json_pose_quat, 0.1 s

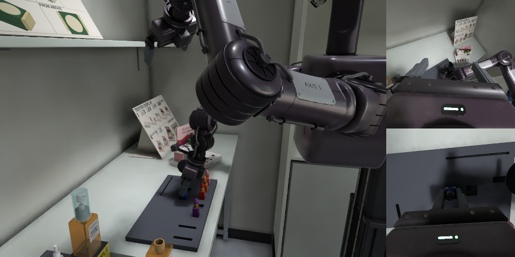R 506 -66 47, 34 1 -94, 2 -100 0, 27. L 510 69 544, 43 -66 -62, -63 -71 31, 110. Base. Camera 265 804 559, 22 -93 -29, -97 -23 0
{"right": {"position": [0.506, -0.066, 0.047], "rotation": [0.002, -0.985, -0.009, -0.172], "gripper": 0.027}, "left": {"position": [0.510, 0.069, 0.544], "rotation": [0.279, 0.862, -0.259, 0.335], "gripper": 0.110}, "base": [0.000, 0.000, 0.000]}

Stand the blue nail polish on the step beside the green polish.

{"right": {"position": [0.511, -0.076, 0.071], "rotation": [0.000, -0.985, 0.004, -0.171], "gripper": 0.021}, "left": {"rotation": [0.279, 0.861, -0.260, 0.336]}}
